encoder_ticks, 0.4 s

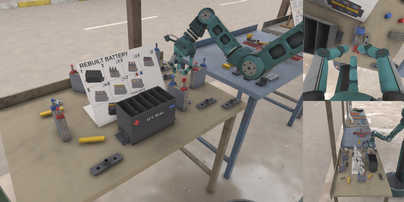R joints 20 31 90 39 -98 111, 580 -110 228, 19 -7 -98, -52 -85 -4, 25, tips 0 -22 153, 18 10 153, -18 10 153. Torso joints 825. Base. Camera 223 699 664, 43 -70 -57, -85 -53 1
2277,2401,3076,2497,932,3316,25,0,-22,153,18,10,153,-18,10,153,825,0,0,2048

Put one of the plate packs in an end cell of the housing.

2325,2359,3158,2508,945,3395,26,0,-22,153,18,11,153,-18,11,153,825,0,0,2048
